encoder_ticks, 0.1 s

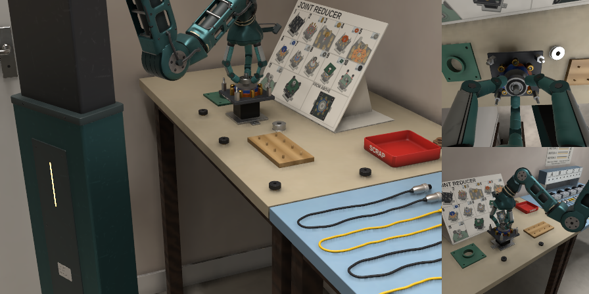R joints 7 8 116 22 -90 150, 458 -5 966, 0 -1 -100, -87 -50 0, 36, tips 0 -25 152, 24 14 152, -22 13 152. Torso joints 779. Base. Camera -900 -1110 1477, 69 61 -38, 65 -76 -3
2127,2137,3369,2303,1026,3755,36,0,-25,152,24,14,152,-22,13,152,779,0,0,2048

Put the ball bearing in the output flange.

2127,2132,3359,2303,1040,3749,21,0,-15,148,13,6,147,-9,5,146,779,0,0,2048
